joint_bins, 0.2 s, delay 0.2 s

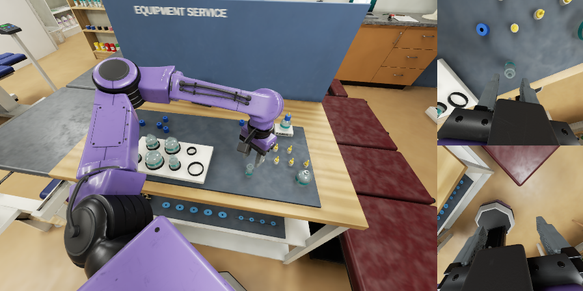R joints 136 73 66 120 -23 -127 96, 401 -301 212, 0 0 -100, -8 -100 0, 94. L joints 124 51 60 114 -43 -96 78, 456 202 110, -1 1 -100, -11 -99 -1, 40. Torso joints 696. Base. Head 41 48. Camera 110 52 571, 51 44 -74, 65 -76 0

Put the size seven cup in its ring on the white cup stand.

128 128 128 128 128 128 128 255 126 129 127 129 124 131 127 109 128 128 128 128 128 128
